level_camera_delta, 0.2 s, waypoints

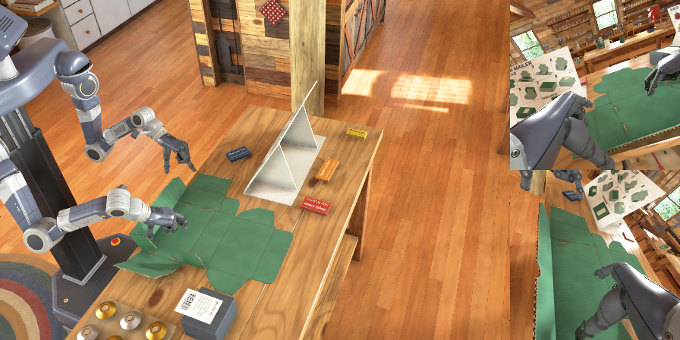R -393 1121 989, -2 100 -1, 89 2 46, 96, tips 16 -12 123, 24 104 125, 6 106 126, -10 40 66, -22 39 59. L -367 1064 1232, 12 91 -41, -93 25 28, 72, tips 15 13 123, 16 -106 124, 6 -44 74, -10 -40 66, -21 -39 60. Base. Camera 1169, -6 66 75, 100 9 0

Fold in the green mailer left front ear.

R500511501t500500500i500502500m500500500r500501501l501500501 L503514499500500500499t500500500i500500499m500500500r500500500l501501500 B500500500
